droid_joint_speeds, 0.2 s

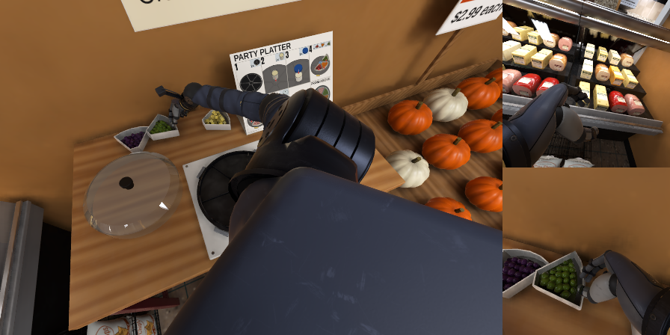R joints 23 50 -24 63 52 -37 53, 608 -510 890, 29 41 -86, 69 -72 -10, 12, tips 16 33 125, 24 60 125, 6 60 125, -10 40 66, -22 39 59. L joints -14 63 -9 128 -1 -61 136, 498 372 1046, 70 -33 -64, -42 -91 0, 52, tips 15 -13 124, 24 -80 125, 6 -80 125, -10 -40 66, -22 -39 60. Torso joints 834. Base. Head -68 58. Camera 76 -63 1530, 20 -49 -85, -92 -38 0

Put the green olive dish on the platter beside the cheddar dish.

[-0.02, 0.04, 0.02, 0.06, 0.01, -0.03, 0.03, 0.87, 0.000, 0.000, 0.000, 0.000, 0.000, 0.000, 0.000, 0.000, 0.000, 0.000, 0.000, 0.000, 0.000, 0.000, 0.000, -0.01, 0.00, 0.01, 0.00, 0.00, 0.00, 0.01, 0.46, 0.000, 0.000, 0.000, 0.000, 0.000, 0.000, 0.000, 0.000, 0.000, 0.000, 0.000, 0.000, 0.000, 0.000, 0.000, 0.000, 0.000, 0.000, 0.00, 0.00, 0.00]
